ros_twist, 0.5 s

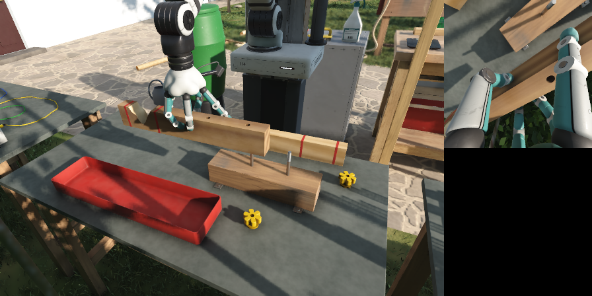R 649 9 236, -1 1 -100, 100 1 -1, 36, tips 0 -27 146, 101 -34 139, 13 22 146, -13 22 146, -95 -32 143. Base. Camera 1178 403 584, -72 -41 -56, -46 89 -6

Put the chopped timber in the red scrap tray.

twist: {linear: {x: 0.156, y: -0.179, z: -0.015}, angular: {x: -0.01, y: -0.01, z: 0.04}}
gripper: {position: 0.021}
thumb: {thumb_x: 0.000, thumb_y: 0.000, thumb_z: 0.000}
index: {index_x: 0.000, index_y: 0.000, index_z: 0.000}
middle: {middle_x: 0.002, middle_y: 0.000, middle_z: 0.000}
ring: {ring_x: -0.002, ring_y: 0.000, ring_z: 0.000}
little: {little_x: 0.000, little_y: 0.000, little_z: 0.000}
cmd_vel: {linear: {x: 0.000, y: 0.000}, angular: {z: 0.000}}
